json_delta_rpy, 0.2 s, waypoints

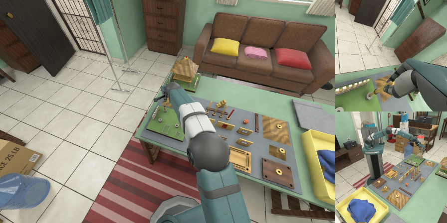R 121 774 168, 0 6 -100, 11 99 6, 0, tips 15 36 124, 16 56 126, 7 44 63. Base. Head 72 54. Camera -37 242 803, 18 55 -81, 95 -32 0

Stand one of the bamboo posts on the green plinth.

{"arm": {"position": {"x": 0.0, "y": 0.3, "z": -4.2}, "rotation": {"roll": 0.0, "pitch": -0.1, "yaw": -0.1}, "thumb": {"thumb_x": 1.2, "thumb_y": 9.6, "thumb_z": -3.2}, "index": {"index_x": 1.5, "index_y": -10.7, "index_z": -3.9}, "middle": {"middle_x": -0.1, "middle_y": 0.0, "middle_z": -0.2}}}
